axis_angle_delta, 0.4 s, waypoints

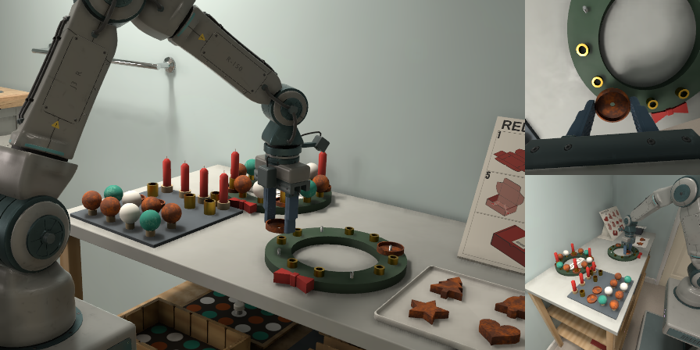R 487 -183 76, 1 0 -100, -31 -95 -1, 51. Base. Camera -449 -787 491, 79 55 -28, 58 -82 3

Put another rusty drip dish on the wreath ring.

position: -1.6 -12.2 -1.0; rotation: 0.00 0.01 -1.00 22.1; gripper: 4.6
base: 0.0 0.0 0.0
